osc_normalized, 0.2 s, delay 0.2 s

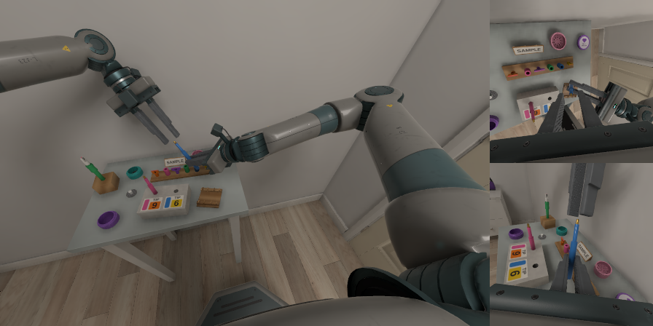R 578 69 114, 47 73 -49, 84 -54 0, 12. L 607 115 207, -27 -42 -87, 6 -90 42, 32. Base. Camera 134 -19 529, 67 -16 -72, -24 -97 0

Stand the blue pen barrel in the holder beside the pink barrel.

[0.000, 0.000, 0.000, 0.000, 0.000, 0.000, 0.99, -0.037, -0.055, -0.116, 0.000, 0.000, 0.000, 0.49, 0.000, 0.000, 0.000]
